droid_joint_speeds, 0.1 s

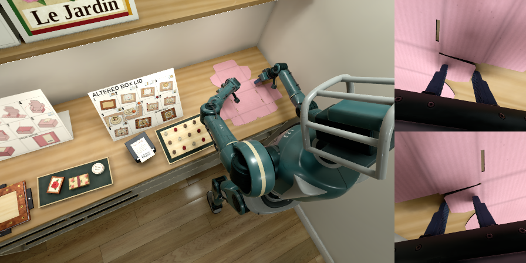R joints 47 7 -8 41 19 -69 -11, 652 -243 22, 32 13 -94, -18 98 8, 46. L joints 65 7 -92 53 55 -60 69, 598 42 21, 34 1 -94, -19 98 -6, 46. Torso joints 473. Base. Camera -33 469 1063, 36 -18 -91, -25 -96 9

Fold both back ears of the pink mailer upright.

[-0.34, 0.12, 0.01, 0.65, 0.03, -0.64, 0.12, 0.59, 0.06, 0.11, -0.14, 0.38, 0.39, -0.22, 0.11, 0.59, -0.003, 0.000, 0.000, 0.00]
